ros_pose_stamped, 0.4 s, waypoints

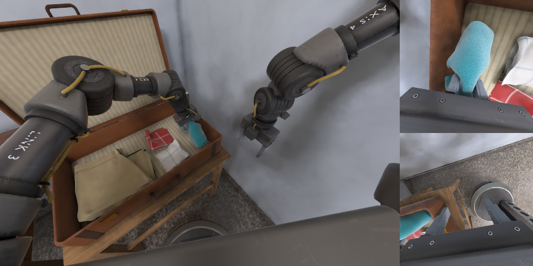R 394 -247 194, 0 1 -100, -90 -43 0, 81. L 626 -38 97, 13 -23 -97, -48 84 -26, 25. Base. Head -9 49. Camera 128 -12 609, 65 -10 -75, -15 -99 0
right_pose: {position: {x: 0.3941, y: -0.2465, z: 0.1936}, orientation: {x: -0.844, y: 0.536, z: 0.004, w: 0.002}}
right_gripper: {position: 0.0808}
left_pose: {position: {x: 0.6260, y: -0.0385, z: 0.0973}, orientation: {x: -0.252, y: 0.959, z: -0.128, w: 0.033}}
left_gripper: {position: 0.0246}
base: {forward: 0.0000, left: 0.0000, turn_left: 0.000}
head: {pan: -0.150, tilt: 0.851}

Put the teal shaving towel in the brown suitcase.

right_pose: {position: {x: 0.3941, y: -0.2467, z: 0.1935}, orientation: {x: -0.844, y: 0.536, z: 0.004, w: 0.002}}
left_pose: {position: {x: 0.6285, y: -0.0442, z: 0.0705}, orientation: {x: -0.252, y: 0.956, z: -0.143, w: 0.038}}
left_gripper: {position: 0.0230}
